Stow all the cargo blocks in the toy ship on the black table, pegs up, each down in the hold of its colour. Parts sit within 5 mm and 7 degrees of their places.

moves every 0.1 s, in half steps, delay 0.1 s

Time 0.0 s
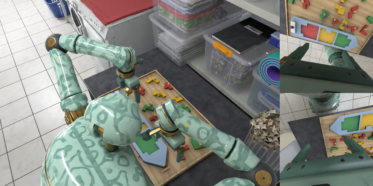C548 R515695355500600501443499582110e570657310 L478691422501600501557500417110e408632441

hold
L498498501
L497498507500498500500
R499498498 L495498515501494497500
L491496524501492495500e477510497
L487492533501488495500e469512495
L484492543500486493500e462520495
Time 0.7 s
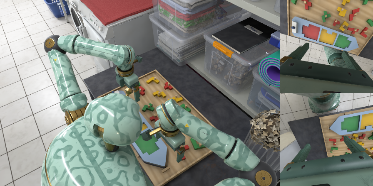C548 R515695355500600501443499582110e570657310 L476690426503600501560499420110e403635441

L481496549498484492500e458528497
L475500552498482492500e457536498
L474504553498482492500e457540498
L472510554497484490500e458550500
L474516553495486491500e463558504
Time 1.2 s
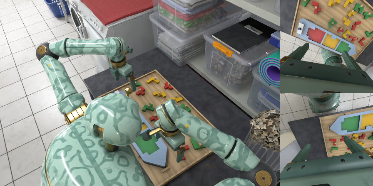C548 R515695355500600501443499582110e570657310 L470690440511599499572491431110e391646441

L477524551493488492500e472564508
L483532545491492493500e483566510
L491540540491496493500e492568514
L501542532493498497500e504564519
L510544524493504500500e520566525
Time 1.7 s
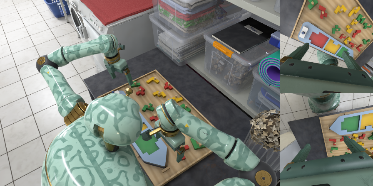C548 R515695355500600501443499582110e570657310 L466699453519598492576480438110e387664444

L521546520494508501500e529560529
R500500500 L529544517497510502500e537552527
L532538511500514504500e544544527
L536530509504516507500e549530527
L538524510507516508500e549514524
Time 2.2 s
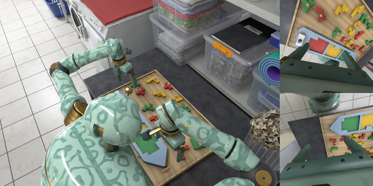C548 R515695355500600501443500582110e569657310 L473711458515598486570479432110e398677451

L537518508510516508500e547504520
L533512508510516508500e548498518
L528506509510514508500e542494515
L524504509512512509500e538492512
L521500508511510507500e536490509
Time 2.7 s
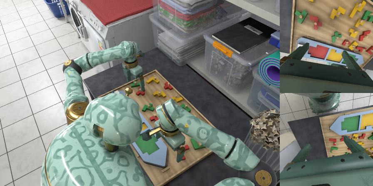C548 R515695355500600501443500582110e570657310 L482715461505600493561491421110e411677456

L516498507509508507500e525488506
L510498505508506505500e519490505
L507498503507504503500e511494503
L504498502
hold
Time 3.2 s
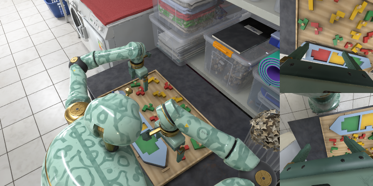C548 R515695355500600500443500582110e570657310 L486715462500600500556500417110e415675457

hold
hold
L499498498
B499505499
B498513498
B498521497
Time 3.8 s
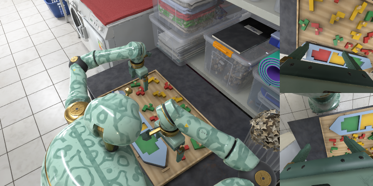C548 R513695356500600501443499582110e568657312 L485714464500600500556500417110e414675459

B497529497
B495536496
B494542494
B494547493
B494551493
